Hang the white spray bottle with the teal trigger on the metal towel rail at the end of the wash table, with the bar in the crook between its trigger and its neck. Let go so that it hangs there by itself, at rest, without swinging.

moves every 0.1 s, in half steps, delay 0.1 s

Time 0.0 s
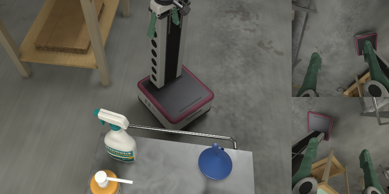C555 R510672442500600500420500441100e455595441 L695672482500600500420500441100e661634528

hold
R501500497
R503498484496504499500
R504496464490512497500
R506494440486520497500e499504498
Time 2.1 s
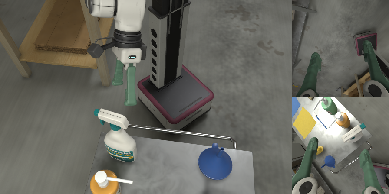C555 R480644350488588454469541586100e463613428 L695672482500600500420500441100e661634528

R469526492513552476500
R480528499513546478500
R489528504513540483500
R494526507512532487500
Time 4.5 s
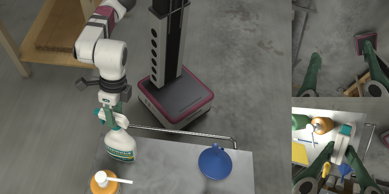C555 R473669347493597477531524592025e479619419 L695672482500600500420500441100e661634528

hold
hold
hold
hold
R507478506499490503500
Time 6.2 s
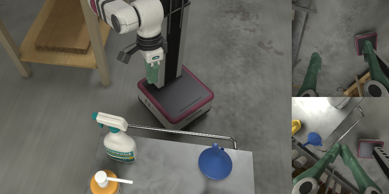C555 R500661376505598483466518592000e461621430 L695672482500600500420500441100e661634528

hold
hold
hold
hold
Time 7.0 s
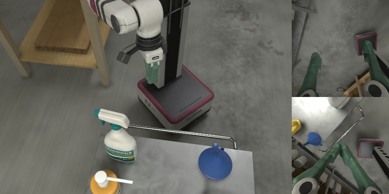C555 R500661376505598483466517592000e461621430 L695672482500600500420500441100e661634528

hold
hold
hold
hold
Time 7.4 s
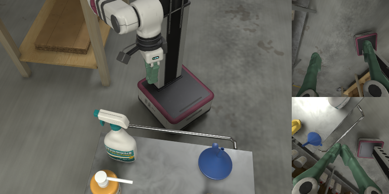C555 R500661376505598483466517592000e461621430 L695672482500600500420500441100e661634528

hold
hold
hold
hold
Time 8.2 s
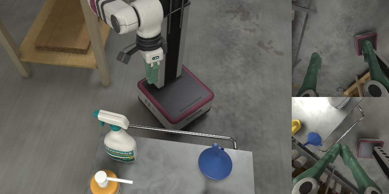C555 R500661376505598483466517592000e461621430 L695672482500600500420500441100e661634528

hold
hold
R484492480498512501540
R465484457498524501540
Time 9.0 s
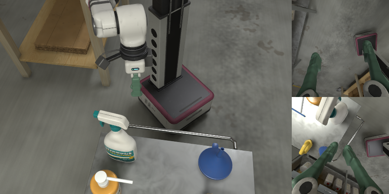C555 R487656361499598482495518598018e467620426 L695672482500600500420500441100e661634528

R434490441489542500540
R450492461492532501533
R472496481494518502500
R491498493496506501500
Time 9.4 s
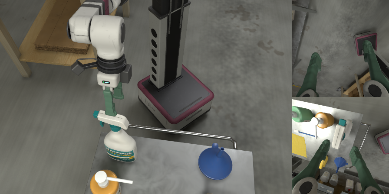C555 R474655350495597478523523595054e475615420 L695672482500600500420500441100e661634528

hold
hold
R500518494
R498538490500500500488
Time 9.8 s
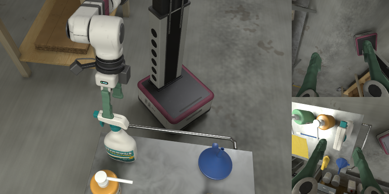C555 R474655349494597477523524594065e475614420 L695672482500600500420500441100e661634528

R498550488
R497552486500500500475
R496544489
R497534492
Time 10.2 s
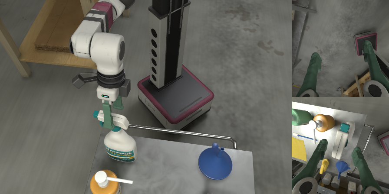C555 R473666346495597477524523594058e478617419 L695672482500600500420500441100e661634528

R499518496
hold
hold
R501500502498500501460
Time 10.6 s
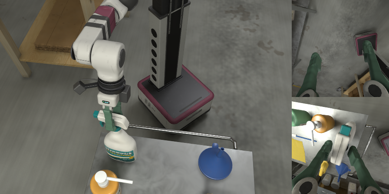C555 R473669346494597477523524594040e480618418 L695672482500600500420500441100e661634528

hold
hold
hold
R500498500
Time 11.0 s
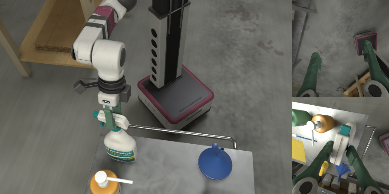C555 R473669346494597476523524594028e479619419 L695672482500600500420500441100e661634528

hold
hold
hold
hold
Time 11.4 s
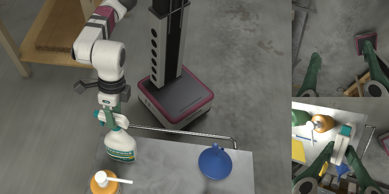C555 R473669346494597477523524594025e479619418 L695672482500600500420500441100e661634528

hold
hold
hold
R499498496
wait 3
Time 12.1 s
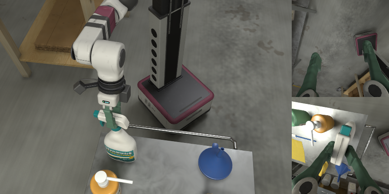C555 R473669346494597477523523594024e480618418 L695672482500600500420500441100e661634528

R503482501498494501500
R509468507498488501500
R514462516498486501500
R517458524501486502500
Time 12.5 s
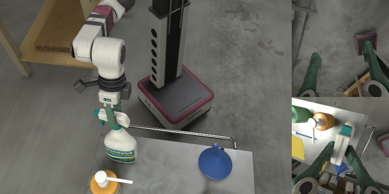C555 R474666346495597477518524595024e478618419 L695672481500600500420500441100e661634528

R511468519501490502500
R506482511
hold
hold
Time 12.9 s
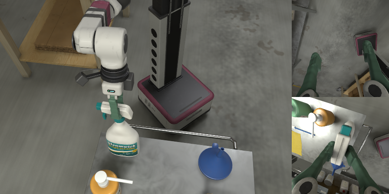C555 R476662349496597477512523596024e475619421 L695672482500600500420500441100e661634528

hold
hold
hold
R502490510
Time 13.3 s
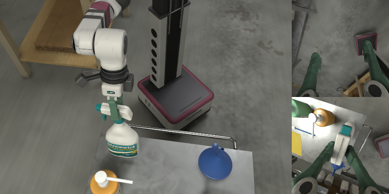C555 R476663348496597477512523596024e475619421 L695672481500600500420500441100e661634528

hold
R501492508
hold
hold
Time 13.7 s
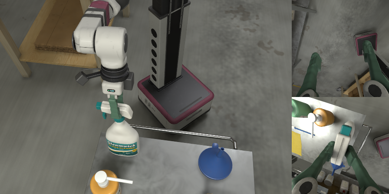C555 R476662350496597477512523596024e474619421 L695672482500600500420500441100e661634528

R507472512498490501500
R517450524498478501500
R537442544498464501500
R559452563501452502500
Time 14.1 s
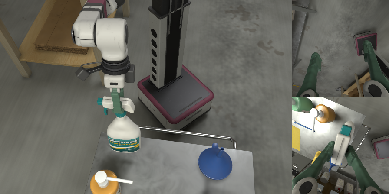C555 R478656352498597476501524597024e472618423 L695672481500600500420500441100e661634528

R576482581504446501500
R587514587506446500500
R586540590506448500500
R581552588504452499500
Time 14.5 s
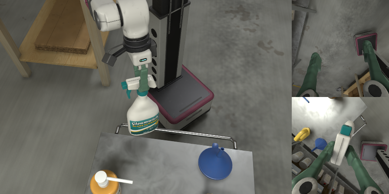C555 R495656369506598479463522590024e463618429 L695671482500600500420500441100e661634527

R573558588504454499500
R566564589504454499500
R559572587504456499500
R552578583504456499500
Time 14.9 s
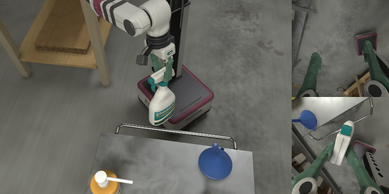C555 R510671387513598484434520573024e458623434 L695672482500600500420500441100e661634528

R544588573504456499500
R537600561503458497500
R528608543501460497500
R521612522499462498500
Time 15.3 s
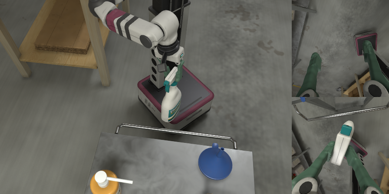C555 R519693402518598490415520548024e459641439 L695672482500600500420500441100e661634528

R516614498500466500500
R514610480500470500500
R510592462500474500500
R504572454500480500500
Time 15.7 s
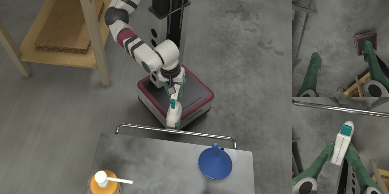C555 R523719400520598495405520525024e469661446 L695671482500600500420500441100e661634528

R502550454498486501500
R500532466498490501500
R499510481
hold
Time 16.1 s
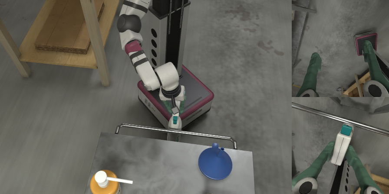C555 R523731392520598498403520515024e480666443 L695672481500600500420500440100e661634528

hold
hold
hold
hold
R499494498
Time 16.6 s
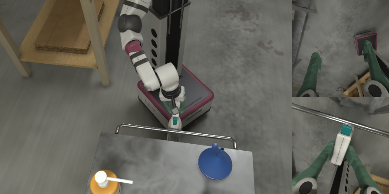C555 R523730391520598497403520515024e480666442 L695672482500600500420500441100e661634528

hold
hold
hold
R498506488496498501500
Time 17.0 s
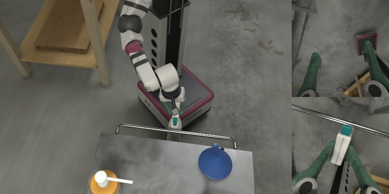C555 R523730391520598497403520515024e480665442 L695672482500600500420500441100e661634528

R497518475494498502500
R497526474493500505500
R497530480491500505500
R498532490491500503500
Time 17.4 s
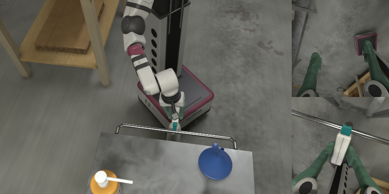C555 R523735387518598494403519514024e484666440 L695672482500600500420500441100e661634528

R499532498490500502500
R498532501490500502500
R498530501490500502500
R499524498492500501500
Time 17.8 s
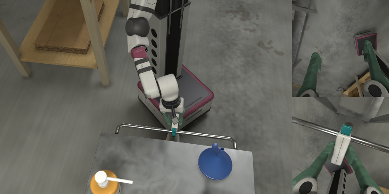C555 R522744385516598487402518512024e487669442 L695672482500600500420500441100e661634528

R499516498492500501500
R502506499
hold
hold
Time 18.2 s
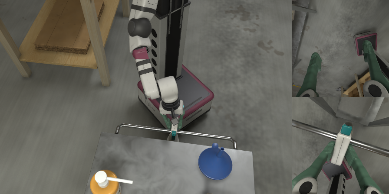C555 R522748384516597481402518512024e489670443 L695672482500600500420500441100e661634528

hold
R500502500500500500526
hold
hold
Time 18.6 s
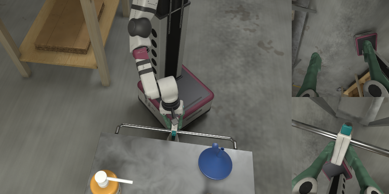C555 R522748384516597481402518512024e489670443 L695672482500600500420500441100e661634528

hold
hold
hold
hold
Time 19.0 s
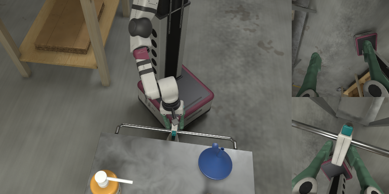C555 R523748384516597481402518512040e489670443 L695672482500600500420500440100e661634528

hold
R498496501500500500507
R497472503
R494446507500500500519
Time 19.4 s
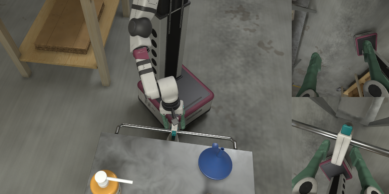C555 R522748384516597481402518512050e489670443 L695672482500600500420500440100e661634528

R491422512
R490404514500500500525
R490398514
R491402512502500499514
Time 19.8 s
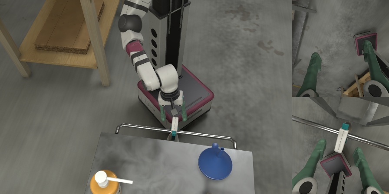C555 R521732386516597480402518512071e479667445 L695672482500600500420500441100e661634527

R493424509
R496448508
R498474505
R499492503
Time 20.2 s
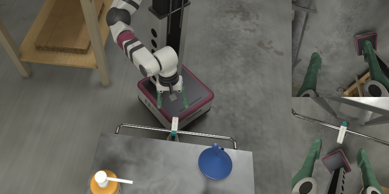C555 R519715388516597481402518512085e470659443 L695672482500600500420500441100e661634528

R500498500
hold
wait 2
R499500498
R499502498
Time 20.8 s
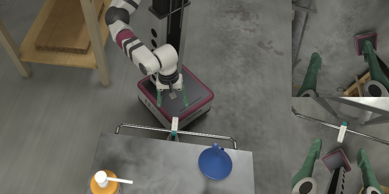C555 R519714388516597481402518512085e470659443 L695672482500600500420500441100e661634528

hold
hold
hold
hold
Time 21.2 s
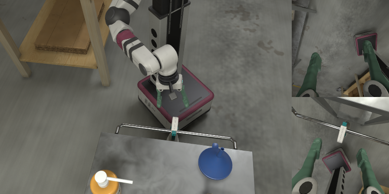C555 R519714388516597481402518512085e470659443 L695672482500600500420500441100e661634528

hold
hold
hold
hold
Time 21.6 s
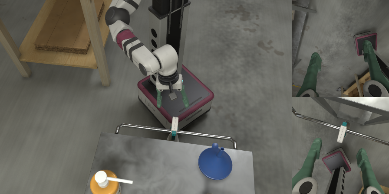C555 R519714388516597481402518512085e470659443 L695672482500600500420500441100e661634528

hold
hold
hold
hold
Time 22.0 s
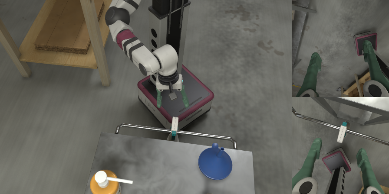C555 R519714388516597481402518512085e470659443 L695672482500600500420500441100e661634528

done
